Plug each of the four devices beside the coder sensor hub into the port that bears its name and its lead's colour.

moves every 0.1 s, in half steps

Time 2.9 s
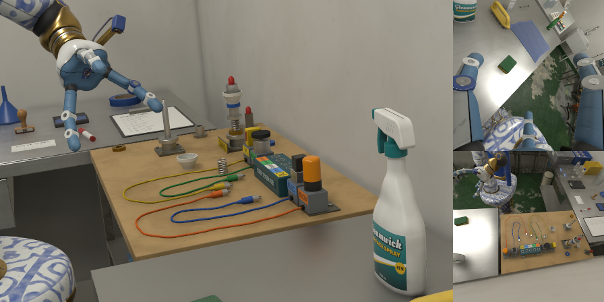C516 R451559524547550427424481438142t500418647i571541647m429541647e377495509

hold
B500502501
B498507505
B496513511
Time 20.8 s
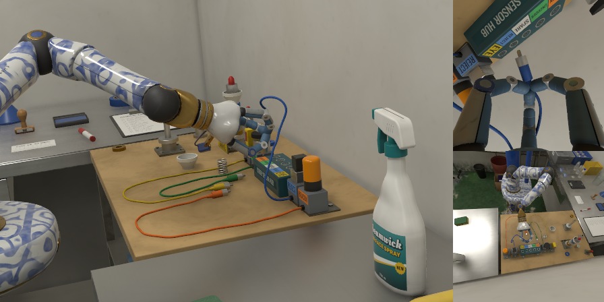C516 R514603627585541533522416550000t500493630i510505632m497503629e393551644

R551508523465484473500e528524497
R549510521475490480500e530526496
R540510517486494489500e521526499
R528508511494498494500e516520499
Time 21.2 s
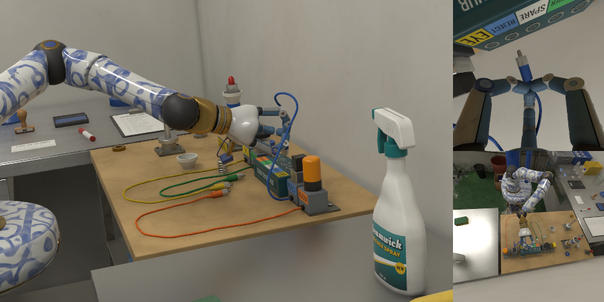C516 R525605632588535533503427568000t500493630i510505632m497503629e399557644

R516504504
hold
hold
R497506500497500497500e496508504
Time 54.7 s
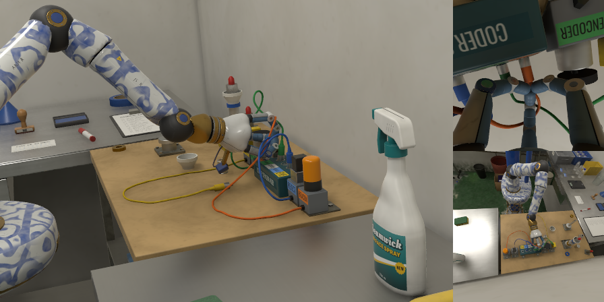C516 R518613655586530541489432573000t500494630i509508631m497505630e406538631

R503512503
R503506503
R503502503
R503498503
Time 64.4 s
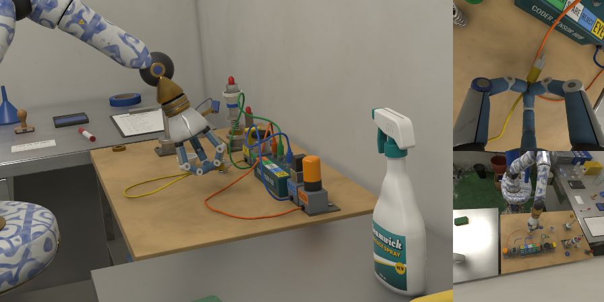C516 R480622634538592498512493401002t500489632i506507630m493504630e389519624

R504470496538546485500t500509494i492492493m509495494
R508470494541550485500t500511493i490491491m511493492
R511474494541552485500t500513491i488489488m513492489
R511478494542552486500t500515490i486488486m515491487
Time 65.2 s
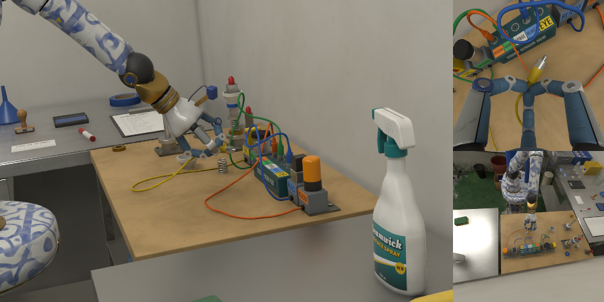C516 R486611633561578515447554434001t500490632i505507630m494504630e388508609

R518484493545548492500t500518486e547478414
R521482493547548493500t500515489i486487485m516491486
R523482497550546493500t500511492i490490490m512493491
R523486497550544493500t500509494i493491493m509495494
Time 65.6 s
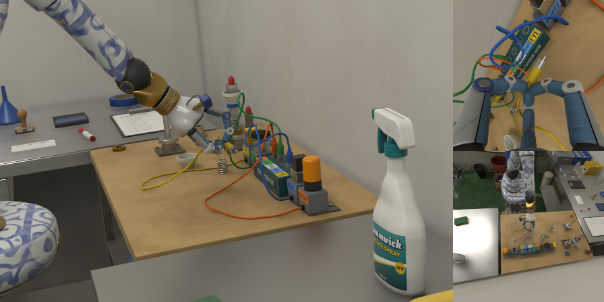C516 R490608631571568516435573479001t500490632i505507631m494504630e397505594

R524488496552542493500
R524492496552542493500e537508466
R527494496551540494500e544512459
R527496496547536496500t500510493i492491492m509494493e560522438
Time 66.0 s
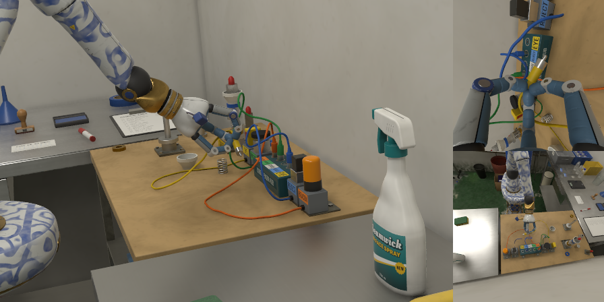C516 R496605630580558516440574529001t500490633i505507631m494504631e405507586

R525498497547534496500t500510494i493491493e582540401
R527496496548532494500t500511493i491490491m510494492e601568374
R531494497552532493500t500513491i488489488m513492489e609604360
R535492499557534492500t500515489i486487486m515491487e611646362
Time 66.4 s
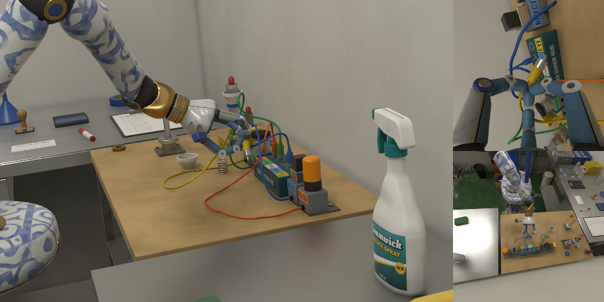C516 R502605629585550514455558567001t500490633i505507631m494504631e425521562

R542492497558534490500t500516487i484486483m517490484e601684380
R547496496558534490500t500518486i482485481m519489482e581710408
R550500496557534489500t500519485i481485479m520488480e557716446
R555504499555532487500e535704485
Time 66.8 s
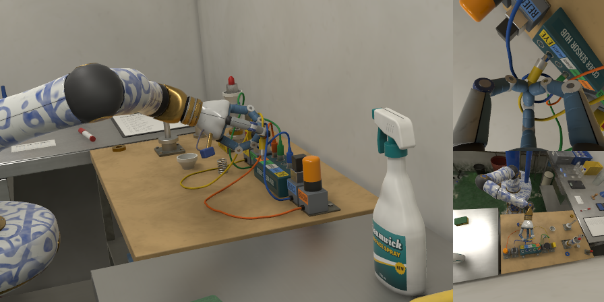C516 R512603626591540509480525595001t500491633i504507631m494504631e442562542

R557510500547530487500
R555514502534524489500e507638530
R547514504523518492500e501600535
R535514507513512493500e501558533
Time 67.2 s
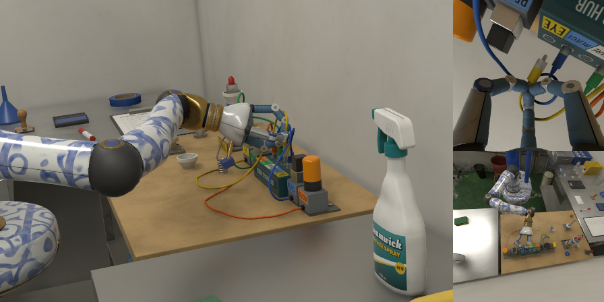C516 R524604624594533501499500600001t500491633i504507631m494504631e444592546

R520510509504506496500e501530524
R508506506500502497500
hold
Rt500516487i484486483m517490484
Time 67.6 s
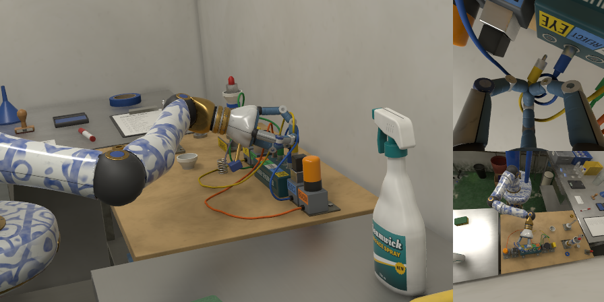C516 R528606625595531498504497600001t500491633i504507631m494504631e444596549

Rt500512491i489489489m513492489
Rt500510493i492491492m509494493
hold
R500500503t500510493
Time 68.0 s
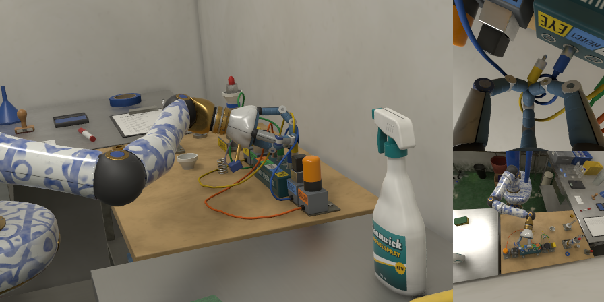C516 R527606625595531498503497600001t500490633i504507631m494504631e444596549

hold
hold
Ri492491492
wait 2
R500504497499500499500
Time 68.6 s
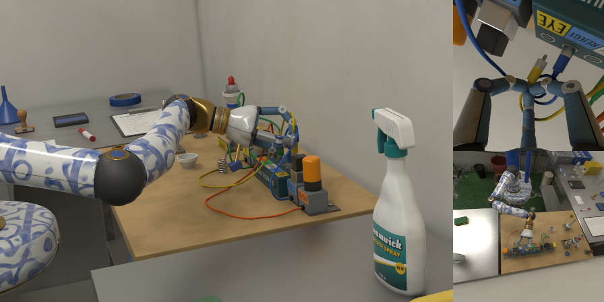C516 R527606625595530498503497600001t500490633i504507632m494504631e444596549

R499510496496500499500
R499512493496500499500
R499512493496500499500
R499508496496500499500
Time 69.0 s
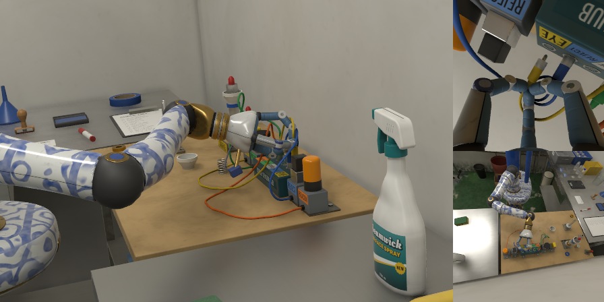C516 R527609624596529497503500600001t500490633i504507632m494504631e444597548

hold
hold
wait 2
R500500497
hold
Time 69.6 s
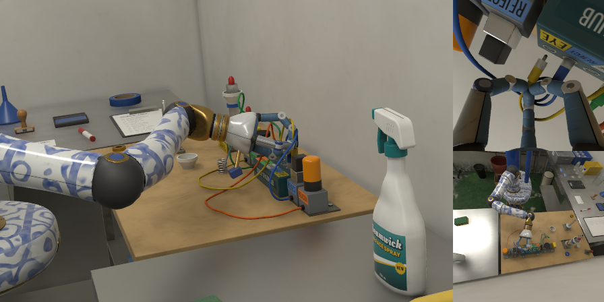C516 R527609624596529497503501600001t500490633i504507632m494504631e444597548

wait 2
R501502499499500501500
R501506499497500503500
R500506500
R501506501
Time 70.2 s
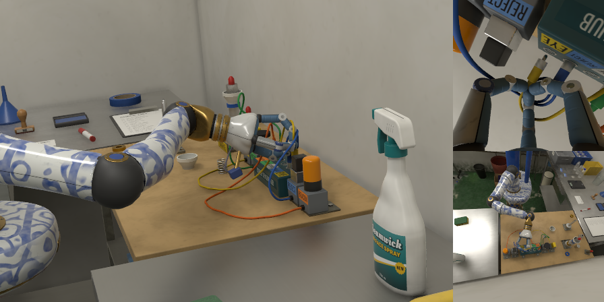C516 R527609623595530497503502600001t500490633i504507632m494504631e444597548

R501510501t500512492i490489490m512493491
R501512501t500514490i488488488m514492488
R501510501t500515488i486487485m516490485
R501510501t500517486i484486482m518489483
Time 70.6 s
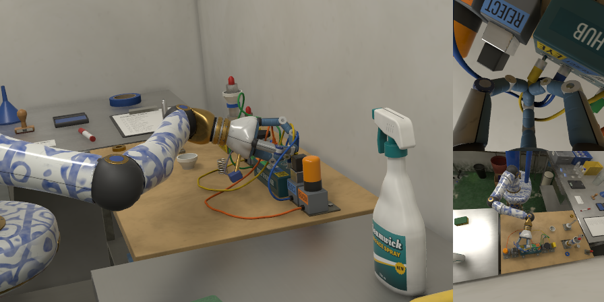C516 R527611623595530497503502600001t500490633i504507632m494504631e444597548

R501514501t500519485i482485480m520488481
R503518500t500519484i481485478m521488479
R503522500
R504524501
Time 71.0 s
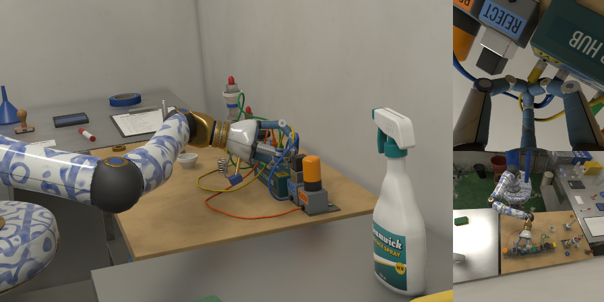C516 R527613623595530497503502600000t500490633i504507631m494504631e443599548

R504520501
R504518501
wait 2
R504512501
R504504501
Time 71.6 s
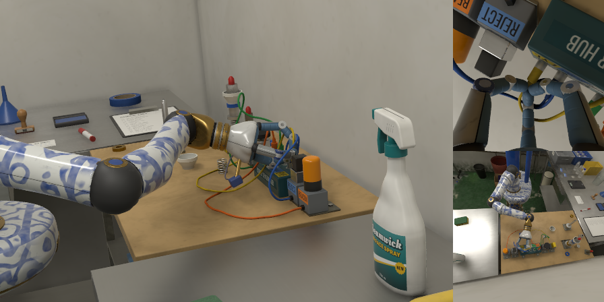C516 R527614623595530497503502600000t500490633i503507631m493503631e443599548

R504500501
R503496500
R501496501
hold
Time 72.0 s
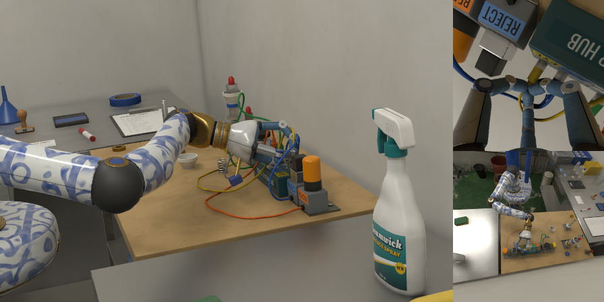C516 R527613623595531497503502600000t500490633i503507631m494503631e443598548

Rt500520484
hold
Rt500519484i481486479
Rt500515488i486489485m516491485
R503500500t500506495i496495495m506497495
Rt500495499i508502501m494504501
Rt500493499i510503501m492505501
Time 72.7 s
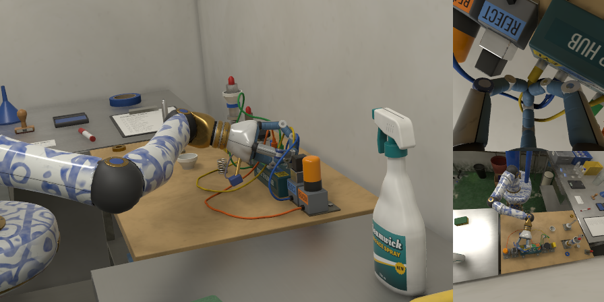C516 R527613623595530497503502600003t500489633i505507631m493504631e443598548

R501500501t500493499i511502501m491505501
R501500501t500497500i511502502m491504503
Ri511501503m491503503
Rt500499500i513502503m490504503
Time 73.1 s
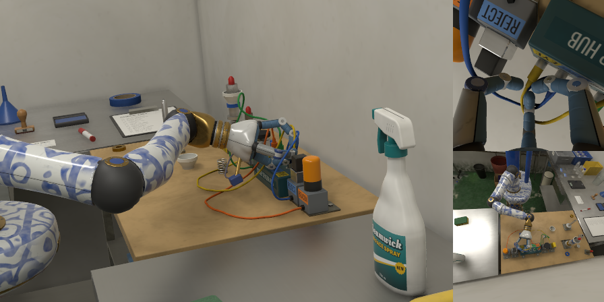C516 R527613623595530497503502600014t500483632i511508630m488508631e443598548

R499500501i513502503m490503503
R494498500i513502504m490503503
Rm492502503
Rt500501500i505501501m496501501
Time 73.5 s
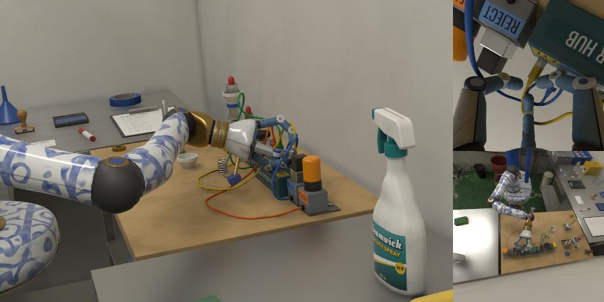C516 R526613623595530497503502600024t500482632i520510633m482510632e443598548

Rt500504499i495498498m504497498
Rt500508496i489495494m510494494
Rt500510493i484492490m514492490
Rt500496502i500501502m499501503
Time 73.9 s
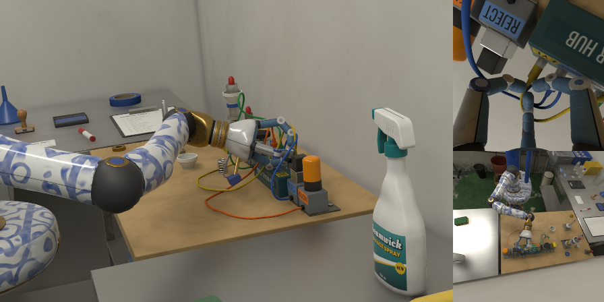C516 R526613623595530497503502600011t500488630i513507629m488506629e443598548

Ri505503505m493504506
Rm492505507
Ri505503503m494504503
Rm494503503
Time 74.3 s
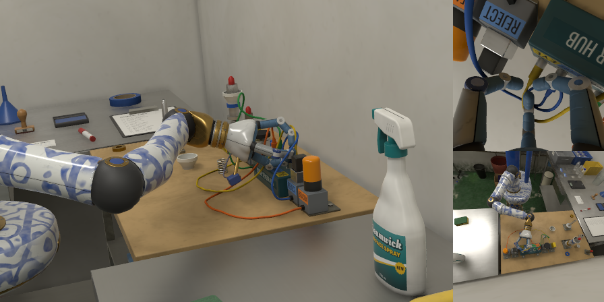C516 R526613623595530497503502600017t500483633i514508631m487508632e443598548

Ri503502502
hold
Rm497502502
R499500501i503502502
R486496500
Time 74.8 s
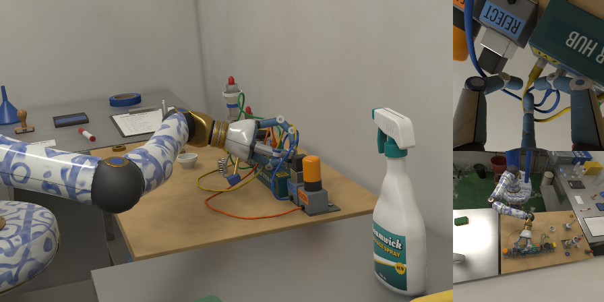C516 R526613623595530497503502600021t500482633i516509632m483510634e443598548

R469488500i502501502m498501501
R446476500500500503500i499499500m499500500
R429468503i498499499
R421458503500500506500m501499499
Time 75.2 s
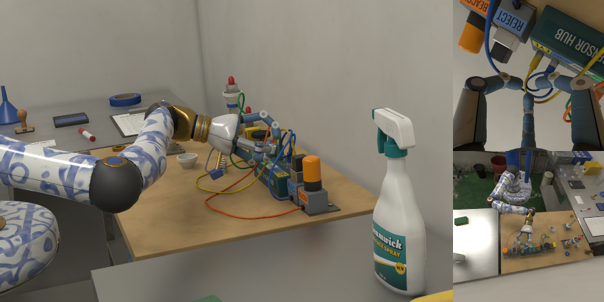C516 R515608624595531497503502600023t500482633i517510634m482510634e443597546

R421450503499502510500t500497500i501501499m499500499
R424442503500502514500t500491500i507504500m495503499
R429434503500500517500t500497500i502501500m499501499
R443428500500500520500t500495500i505503500m496503500
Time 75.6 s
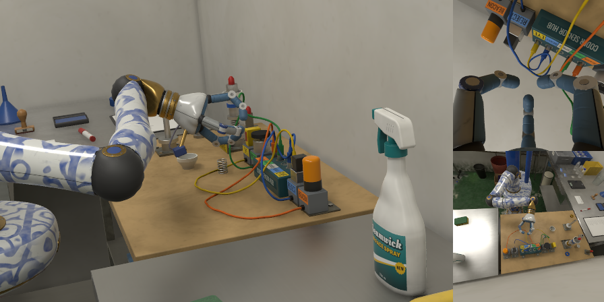C516 R498596624592540497502502600031t500476633i520512633m480512633e445592548

R456426501500502523500t500492500i508504500m492505500
R472432503500502523500t500488505i513507507m487507507
R483442503499500521500t500490506e508440520
R492458500499500516500
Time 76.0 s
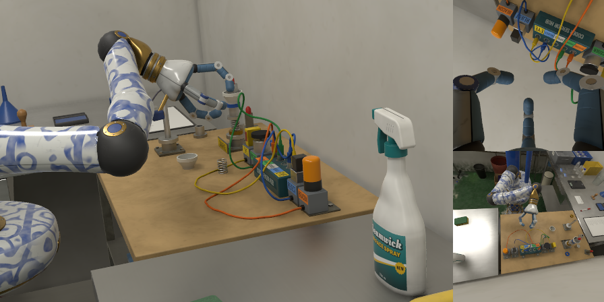C516 R491583625584555497502502600054t500466637i531518638m469518638e447582553

R494472500501500510500e500462503
R499486501e499474499
Re499488499
hold
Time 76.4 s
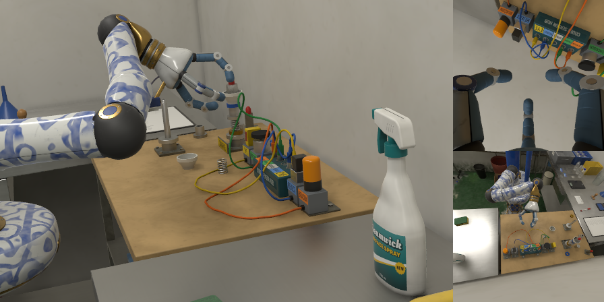C516 R491579625581558497502502600058t500464639i533519640m467519640e447576553

Rt500499500
Rt500498501
hold
hold
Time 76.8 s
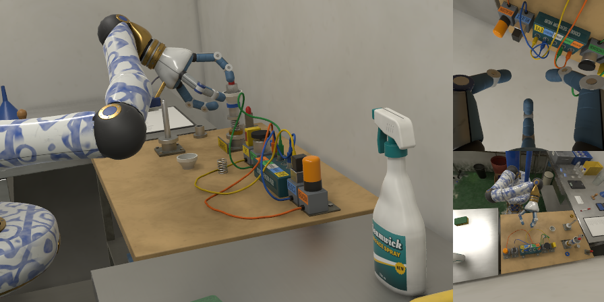C516 R491579625581558497502502600059t500462640i533519640m467519640e447576553

hold
hold
hold
hold
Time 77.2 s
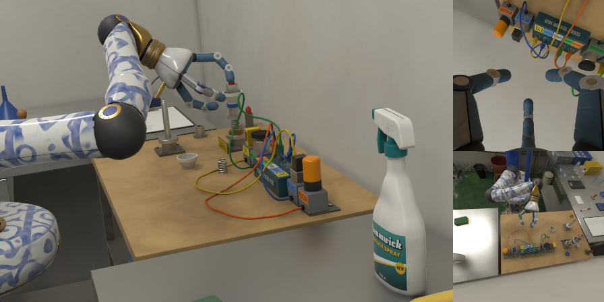C516 R491579625581558497502502600060t500462640i533519640m467519640e447576553

done
